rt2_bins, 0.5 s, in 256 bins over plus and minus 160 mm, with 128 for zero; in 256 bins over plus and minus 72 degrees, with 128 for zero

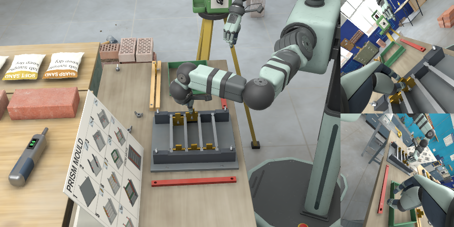R 342 1 149, 0 0 -100, 10 99 0, 8, tips 13 24 105, 13 54 105, 5 36 62, -8 34 55. L 375 381 82, -9 -10 -99, -42 91 -5, 0, tips 14 -32 104, 14 -46 106, 6 -38 53, -8 -36 47. Base. Camera -108 1526 1065, 34 -70 -63, -91 -41 -5

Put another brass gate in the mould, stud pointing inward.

0 128 128 128 128 128 128 229 128 128 128 128 128 128 128 128 128 128 128 128 128 128 112 128 128 128 255 128 128 128 128 128 128 128 128 128 128 128 128 128 128 128
